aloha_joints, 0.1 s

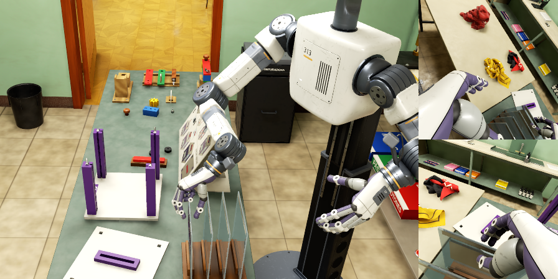R joints 49 11 -74 89 5 -79 109, 598 54 196, 26 34 -90, 88 -46 8, 22, tips 15 28 124, 24 65 125, 6 66 125, -10 40 66, -21 39 60. L joints -16 48 46 128 78 -80 79, 428 381 422, 36 -79 -49, -72 -57 39, 96, tips 15 12 123, 21 -106 124, 4 -106 125, -13 -107 122, -28 -104 102. Torso joints 862. Base. Camera 1145 944 1134, -47 -70 -54, -85 53 5
[-0.287, 0.830, 0.797, 2.234, 1.365, -1.397, 1.375, 1.00, 0.015, 0.012, 0.123, 0.021, -0.106, 0.124, 0.004, -0.106, 0.125, -0.013, -0.107, 0.122, -0.028, -0.104, 0.102, 0.858, 0.200, -1.293, 1.560, 0.081, -1.379, 1.895, 0.23, 0.015, 0.028, 0.124, 0.024, 0.065, 0.125, 0.006, 0.066, 0.125, -0.010, 0.040, 0.066, -0.021, 0.039, 0.060, 0.862, 0.000, 0.000, 0.000]

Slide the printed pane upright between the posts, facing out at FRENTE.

[-0.287, 0.830, 0.797, 2.234, 1.365, -1.397, 1.374, 1.00, 0.015, 0.012, 0.123, 0.021, -0.106, 0.124, 0.004, -0.106, 0.125, -0.013, -0.107, 0.122, -0.028, -0.104, 0.102, 0.858, 0.200, -1.293, 1.559, 0.081, -1.380, 1.894, 0.22, 0.015, 0.031, 0.124, 0.024, 0.063, 0.125, 0.006, 0.064, 0.125, -0.010, 0.040, 0.066, -0.021, 0.039, 0.060, 0.862, 0.000, 0.000, 0.000]
